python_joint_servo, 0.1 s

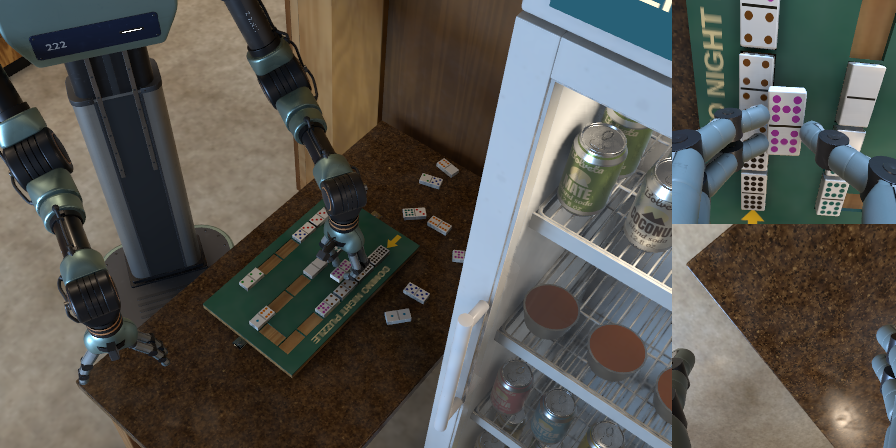R joints 33 -15 57 -12 -91 -82, 580 -107 110, 0 0 -100, 0 100 0, 126, tips 0 -75 146, 12 74 147, -12 74 147. L joints 8 19 82 18 -90 30, 459 366 53, 0 0 -100, -84 -54 0, 21, tips 0 20 145, 12 -18 146, -12 -18 146. Torso joints 823. Base. Camera 1368 40 1398, -59 20 -78, 32 95 0
right.servo_j([0.580, -0.253, 0.994, -0.212, -1.588, -1.433])
right.gripper.move(0.126)
right.move_thumb(0.000, -0.075, 0.146)
right.move_index(0.012, 0.074, 0.147)
right.move_middle(-0.012, 0.074, 0.147)
left.servo_j([0.137, 0.326, 1.432, 0.317, -1.574, 0.528])
left.gripper.move(0.021)
left.move_thumb(0.000, 0.020, 0.145)
left.move_index(0.012, -0.018, 0.146)
left.move_middle(-0.012, -0.018, 0.146)
torso.move(0.823)
base.move(0.000, 0.000, 0.000)

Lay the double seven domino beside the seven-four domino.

left.servo_j([0.253, 0.205, 1.332, 0.195, -1.588, 0.507])
left.gripper.move(0.006)
left.move_thumb(0.000, 0.010, 0.141)
left.move_index(0.012, -0.010, 0.144)
left.move_middle(-0.012, -0.012, 0.144)
